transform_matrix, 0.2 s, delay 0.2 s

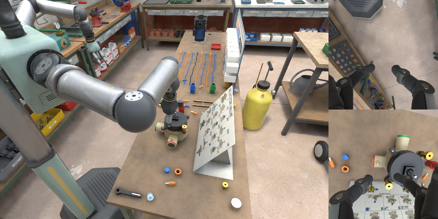R 402 -418 229, 8 14 -99, 74 65 16, 40, tips 0 -30 145, 23 99 133, 0 28 147, -23 101 131. L 455 301 286, 0 1 -100, -1 100 1, 32, tips 0 26 145, 23 -103 129, 0 -24 147, -23 -100 131. Base. Camera -65 -874 857, 53 54 -65, 69 -72 -5
right matrix: -0.668 0.739 0.083 0.402 0.742 0.655 0.143 -0.418 0.051 0.157 -0.986 0.229; gripper: 0.040; thumb: 0.000 -0.030 0.145; index: 0.023 0.099 0.133; middle: 0.000 0.028 0.147; ring: -0.023 0.101 0.131
left matrix: -1.000 -0.006 0.003 0.455 -0.006 1.000 0.006 0.301 -0.003 0.006 -1.000 0.286; gripper: 0.032; thumb: 0.000 0.026 0.145; index: 0.023 -0.103 0.129; middle: 0.000 -0.024 0.147; ring: -0.023 -0.100 0.131
base: 0.000 0.000 0.000

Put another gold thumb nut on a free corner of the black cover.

right matrix: -0.184 0.966 0.184 0.370 0.975 0.155 0.161 -0.492 0.127 0.209 -0.970 0.190; index: 0.023 0.103 0.129; ring: -0.023 0.103 0.129
left middle: 0.000 -0.024 0.146; ring: -0.023 -0.103 0.128
